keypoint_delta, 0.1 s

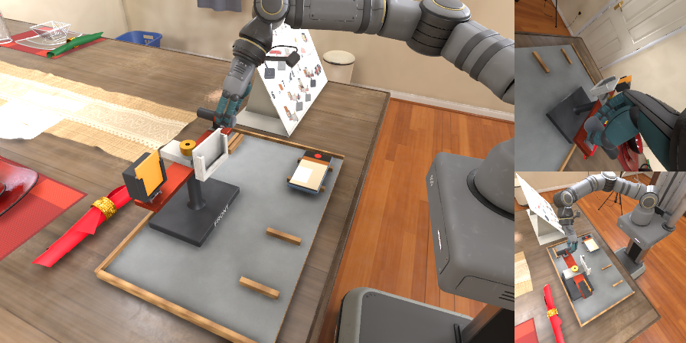R -50 331 562, -24 97 8, -39 -2 -92, 20, tips 10 21 104, 16 54 106, 3 54 105. Base. Camera 515, 1 64 77, 100 -2 0

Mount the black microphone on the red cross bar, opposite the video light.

R495498502497501485509502512t504524491i500483494m501491497 B500500500
